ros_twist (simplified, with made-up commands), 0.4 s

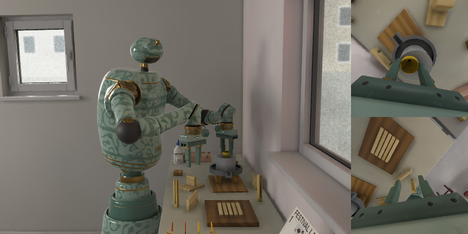R 401 -283 215, 0 -4 -100, -47 -88 3, 46. L 473 125 169, 0 0 -100, -81 58 0, 45. Base. Camera 748 -1625 597, -30 95 -14, 96 30 -2

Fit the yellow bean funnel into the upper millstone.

right_twist: {linear: {x: -0.001, y: -0.001, z: 0.000}, angular: {x: 0.00, y: 0.00, z: 0.00}}
right_gripper: {position: 0.046}
left_twist: {linear: {x: 0.001, y: 0.001, z: -0.013}, angular: {x: 0.00, y: 0.00, z: 0.00}}
left_gripper: {position: 0.035}
cmd_vel: {linear: {x: 0.000, y: 0.000}, angular: {z: 0.000}}
